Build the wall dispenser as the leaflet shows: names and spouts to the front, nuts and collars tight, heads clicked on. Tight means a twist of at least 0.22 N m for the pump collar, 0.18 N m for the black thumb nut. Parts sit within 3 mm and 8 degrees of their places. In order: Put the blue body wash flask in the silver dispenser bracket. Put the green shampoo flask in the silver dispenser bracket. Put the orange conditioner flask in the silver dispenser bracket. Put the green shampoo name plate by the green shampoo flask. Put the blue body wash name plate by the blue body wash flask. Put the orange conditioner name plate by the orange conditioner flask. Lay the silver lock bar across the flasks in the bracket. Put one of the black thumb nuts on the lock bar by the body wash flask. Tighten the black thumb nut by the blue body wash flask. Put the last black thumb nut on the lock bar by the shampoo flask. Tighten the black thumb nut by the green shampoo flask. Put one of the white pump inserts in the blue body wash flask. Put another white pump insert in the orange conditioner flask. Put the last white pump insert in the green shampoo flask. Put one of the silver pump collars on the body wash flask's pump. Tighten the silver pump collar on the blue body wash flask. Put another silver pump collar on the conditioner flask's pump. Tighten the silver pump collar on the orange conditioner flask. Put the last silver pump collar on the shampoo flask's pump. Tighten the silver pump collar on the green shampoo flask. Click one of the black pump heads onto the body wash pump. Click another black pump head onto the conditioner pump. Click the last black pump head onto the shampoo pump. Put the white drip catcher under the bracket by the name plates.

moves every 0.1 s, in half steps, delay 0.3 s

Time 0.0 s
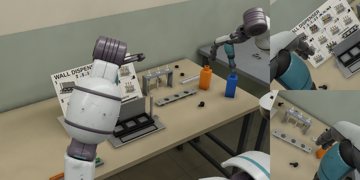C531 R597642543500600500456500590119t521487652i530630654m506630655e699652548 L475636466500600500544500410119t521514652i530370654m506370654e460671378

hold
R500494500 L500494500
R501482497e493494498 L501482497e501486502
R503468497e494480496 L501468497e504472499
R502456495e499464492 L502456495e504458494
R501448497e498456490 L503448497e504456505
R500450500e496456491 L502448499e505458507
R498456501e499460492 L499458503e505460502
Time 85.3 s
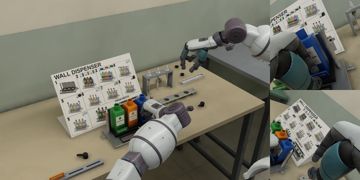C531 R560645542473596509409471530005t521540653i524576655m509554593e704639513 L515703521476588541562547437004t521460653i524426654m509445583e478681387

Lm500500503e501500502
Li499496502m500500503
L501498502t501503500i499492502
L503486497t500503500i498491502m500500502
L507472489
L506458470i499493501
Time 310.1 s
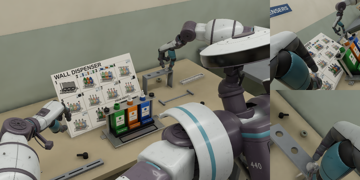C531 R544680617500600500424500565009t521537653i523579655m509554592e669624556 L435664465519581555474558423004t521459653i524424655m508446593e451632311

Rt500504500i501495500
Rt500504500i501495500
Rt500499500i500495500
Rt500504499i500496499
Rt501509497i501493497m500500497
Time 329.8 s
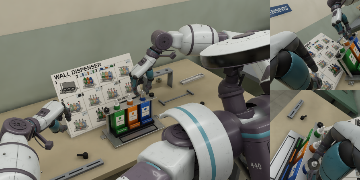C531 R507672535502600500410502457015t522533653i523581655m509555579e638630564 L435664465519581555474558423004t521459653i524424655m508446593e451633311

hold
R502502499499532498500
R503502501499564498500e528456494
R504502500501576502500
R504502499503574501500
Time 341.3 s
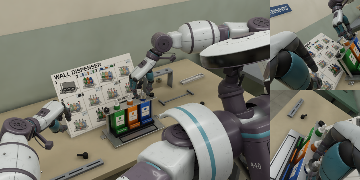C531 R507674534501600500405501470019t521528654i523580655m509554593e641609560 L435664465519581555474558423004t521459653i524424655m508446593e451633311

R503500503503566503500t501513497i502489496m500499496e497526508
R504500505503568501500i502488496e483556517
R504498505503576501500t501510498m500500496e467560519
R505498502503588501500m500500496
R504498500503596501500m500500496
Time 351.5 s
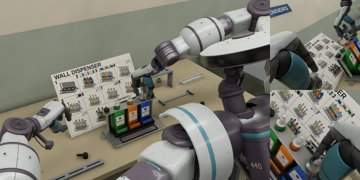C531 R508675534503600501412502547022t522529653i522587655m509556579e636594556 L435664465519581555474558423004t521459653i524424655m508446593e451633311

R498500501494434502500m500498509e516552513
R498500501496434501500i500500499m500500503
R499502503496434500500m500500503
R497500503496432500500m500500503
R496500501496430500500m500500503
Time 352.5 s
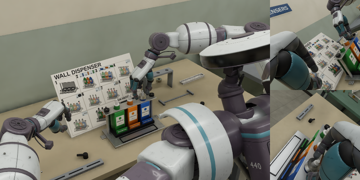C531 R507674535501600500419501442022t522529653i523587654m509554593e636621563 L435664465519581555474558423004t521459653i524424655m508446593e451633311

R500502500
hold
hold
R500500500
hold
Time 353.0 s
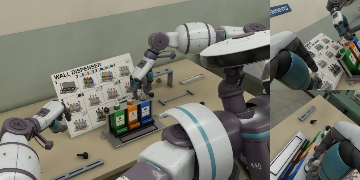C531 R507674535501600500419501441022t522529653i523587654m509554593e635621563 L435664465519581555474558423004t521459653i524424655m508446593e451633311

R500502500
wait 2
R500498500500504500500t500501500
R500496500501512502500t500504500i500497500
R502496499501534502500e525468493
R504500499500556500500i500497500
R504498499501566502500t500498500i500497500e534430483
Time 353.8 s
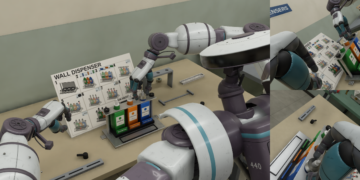C531 R507674534501600500418501443021t522529653i523587654m509554593e636620563 L435664465519581555474558423004t521459653i524424655m508446593e451633311

R504500499503566501500i500497500
R501498497503564501500i500497500
R499500498503564501500i500501500e500460489
R502500499503566501500t500505499i500497499m500500499e494498500
R503500501503570501500t501509499i501493499m500499496e482506505
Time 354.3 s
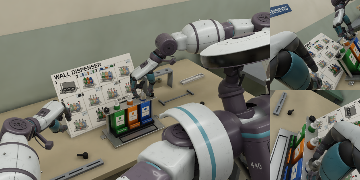C531 R508674534501600499400501497019t521529653i523583655m509554593e642604559 L435664465519581555474558423004t521459653i524424655m508446593e451633311

R503498501503576501500t501512498i501489498
R501498497503580501500m500500496
R500500496503588501500t501510498i502488497m500500496e422464493
R500500496504594499500m500500496
R500500496504602499500m500500496e380462483
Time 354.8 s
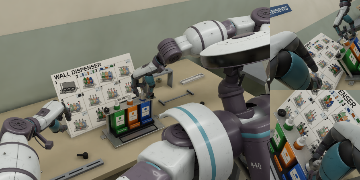C531 R509674534500600498416501554014t521534653i523582655m509554589e636602559 L435664465519581555474558423004t521459653i524424655m508446593e451633311

R500500496503600497500m500500496e381464479
R500498496503564497500
R500498496503524497500i501489497m500500496
hold
hold
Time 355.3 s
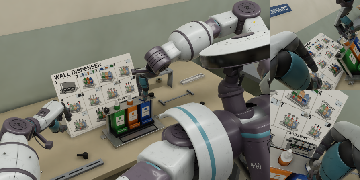C531 R509675534499600499486501599014t521534653i524582655m509554583e612594556 L435664465519581555474558423004t521459653i524424655m508446593e451633311

R500500500500500500500t502508498m500502498
hold
hold
R501498497
R500500500
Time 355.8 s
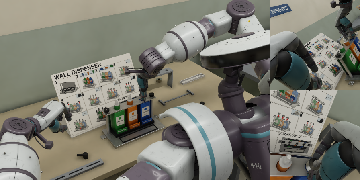C531 R509675534499600500491500600014t522534653i523582654m509555579e611594555 L435664465519581555474558423004t521459653i524424655m508446593e451633311

hold
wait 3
R501498497500498500500t500504499i500495499
R500498496501496497500t500499500i500501500
R500500496501494497500
R501496497500490500500
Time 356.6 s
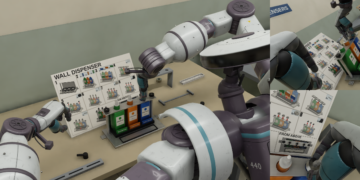C531 R509675534499600500490500599015t522534652i523583654m509556578e611594555 L435664465519581555474558423004t521459653i524424655m508446593e451633311

R502476499500482500500t500498500i500499500
R501456502500476500500i500499500
R500446500500472500500e544478496
R500450500498472501500t500498501i500501500m500499506e544482496
R501468502500482500500i500502500m500499507
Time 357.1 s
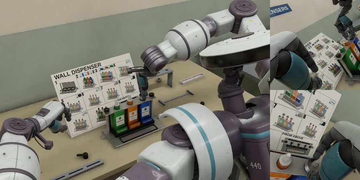C531 R509670534501600500477500597018t522532652i523584655m509556578e615592555 L435664465519581555474558423004t521459653i524424655m508446593e451633311

Rm500500507
Rt500499500i499501500m500500507
R498502501498500501500m500500503
Rm500500503
Ri500501500m500499504
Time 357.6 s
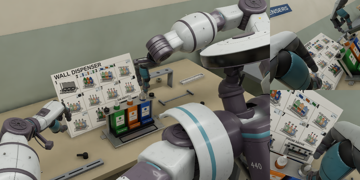C531 R509663534501600500464500593020t521530653i523586655m509555587e621590555 L435664465519581555474558423004t521459653i524424655m508446593e451633311

Rt500495501i501507501m499499509
Rt500482502i500521502m498504527
Rt500471501i506531501m498530551
Rt500464498i507532498m500558553
Ri509521497m502569534
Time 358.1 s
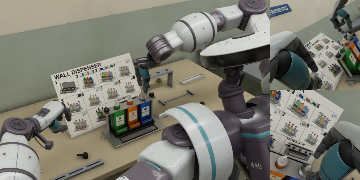C531 R509663534500600500464500593031t521523654i523596656m508554601e621590555 L435664465519581555474558423004t521459653i524424655m508446593e451632311

Rt500485497i506511497m502541510
Ri504504499m501523501
Rm500509499
R500500500500496500500t500501500i501500500m500497500
R499500498500476500500t500505501i500494500m500489499
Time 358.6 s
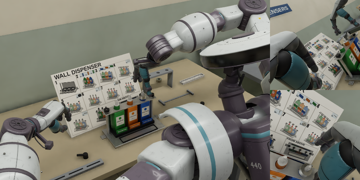C531 R509663534500600500464500593118t521487652i533627655m509624655e621590555 L435664465519581555474558423004t521459653i524424655m508446593e451632311

R501500497500454500500t500508501i500491500m500488500
R502500499501442502500t500510501i500490500m500490500e564526510
R503500501501440502500t500510500i500491500m500491500
R501500502498440501500t500510500i500490500m500490500
R499500503498440501500t500510500i500490500m500489500e554536507
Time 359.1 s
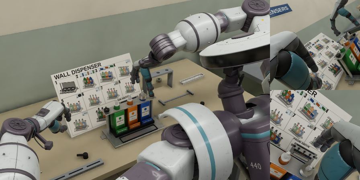C531 R508663533501600500439500579102t521495653i534619654m509616654e629594557 L435664465519581555474558423004t521459653i524424655m508446593e451633311

R500500504498440501500t500511500i500489500m500489500
R501500504498440501500t500511500i500489500m500489500
R501500504498440501500t500511500i500489500m500489500
R501500502498440501500t500511500i500489500m500489500e522534507
R499500503496440500500t500510500i500489500m500495500
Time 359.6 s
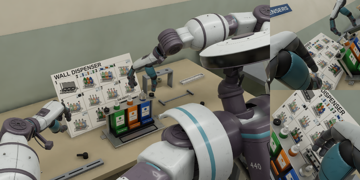C531 R508663534501600501406500534069t521511653i534602655m509599654e642603559 L435664465519581555474558423004t521459653i524424655m508446593e451633311

R497498503496440500500t500510500i500495500m500495500
R497500503498440501500t500508500i500495500
R499502503498442501500t500501500i500498500m500497500
R498516501497454499500t500499500i500499500m500499500e478540510
R498528501497468499500t500502500i500499500e481534507
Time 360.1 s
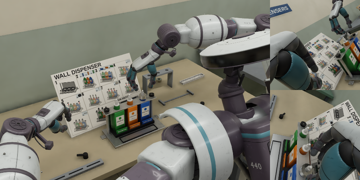C531 R508663534500600501402500479041t521527653i534589655m509588654e643614561 L435664465519581555474558423004t521459653i524424655m508446593e451633311

R497536499497476499500t500505499i500497499m500498499e483534506
R498536501500478500500t501512498i499494499m500495499e485534506
R500536500500476500500t500501500i500500501m501500500e487532505
R500534500500478500500i500502501m500502501
R498520501500486500500m500503501
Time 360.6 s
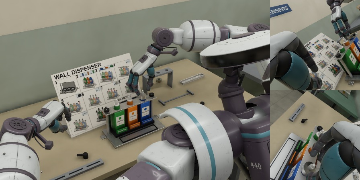C531 R508670534500600500413500450033t522532652i533585654m509585654e638624563 L435664465519581555474558423004t521459653i524424655m508446593e451633311

R500508500
hold
hold
hold
hold
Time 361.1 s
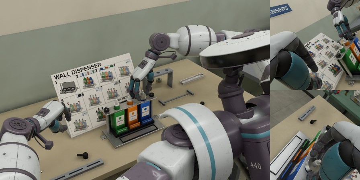C531 R508675535500600500419500441036t521530653i533586655m509587655e637628564 L435664465519581555474558423004t521459653i524424655m508446593e451633311

hold
R500498500
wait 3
R498502501499502498500t500504500i500495500m500496500
R498502501497504499500t500505500i500494500m500495500
R500502500497508499500t500505500i500494500m500495500
R503500501500510500500t500499500i500494500m500495500
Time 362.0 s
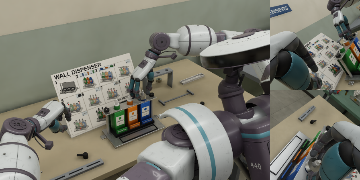C531 R508674535500600500419500441036t521530653i533586655m509587655e636628564 L435664465519581555474558423004t521459653i524424655m508446593e451633311

R502500499500512500500t500499500i500499500m500495500
R502500499500518500500m500495500
R502502499502530499500t501502500i500497499m500499500e522476496
R502502499502540499500t502515496i499490497m500494497
R503500497501544502500t503528491i498484495m499488494e522458491
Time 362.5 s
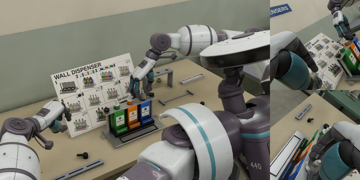C531 R508675535501600499414500449028t521531653i534580655m509579655e638626563 L435664465519581555474558423004t521459653i524424655m508446593e451633311

R503500497501544502500t505537487i497480494m499483492
R502498499503544501500
R502498499502546499500t506534488i497480493
R501498497500546500500
R503498497503546501500e495468493
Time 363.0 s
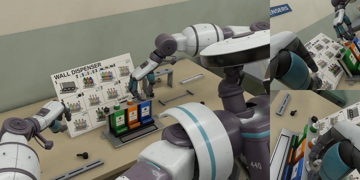C531 R508675534500600499401500483023t520534653i534579655m508578654e643617562 L435664465519581555474558423004t521459653i524424655m508446593e451632311

R503498497503544501500
R503498497502544499500
R501498497502546499500e478476498
R500498496502546499500
R500498496502544499500
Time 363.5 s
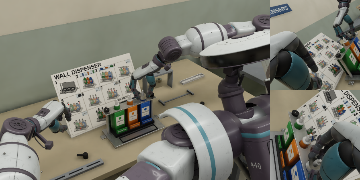C531 R508675534500600499403500525023t519535653i536578655m509578654e642611561 L435664465519581555474558423004t521459653i524424655m508446593e451633311

R502498495502544499500t508534488e465480498
R502498495502544499500
R500498496502544499500e456474496
R500498494500544500500
R500498494499546498500
